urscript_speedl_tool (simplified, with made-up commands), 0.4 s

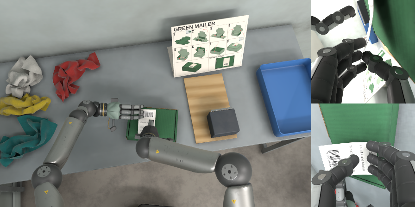R -17 1183 270, 3 89 45, -8 45 -89, 12, tips 0 -16 145, 23 14 146, 0 14 147, -23 14 147. L -64 1175 355, 99 12 -2, -10 90 43, 0, tips 0 6 144, 23 -5 146, 0 -8 146, -23 1 145. Base. Camera 1302, 0 95 32, 100 0 0

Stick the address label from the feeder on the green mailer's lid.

right: speedl(in_tool([-0.022, -0.002, 0.021, 0.00, 0.00, 0.00]), a=5)
right: rq_move(232)
right: set_thumb([0.000, 0.000, 0.000])
right: set_index([0.000, 0.000, 0.000])
right: set_middle([0.000, 0.000, 0.000])
right: set_ring([0.000, 0.000, 0.000])
left: speedl(in_tool([0.002, 0.004, -0.001, -0.07, -0.01, 0.05]), a=5)
left: rq_move(254)
left: set_thumb([0.000, 0.000, 0.000])
left: set_index([0.000, 0.000, 0.000])
left: set_middle([0.000, 0.000, 0.000])
left: set_ring([0.000, 0.000, 0.000])
set_base([0.000, 0.000, 0.000])
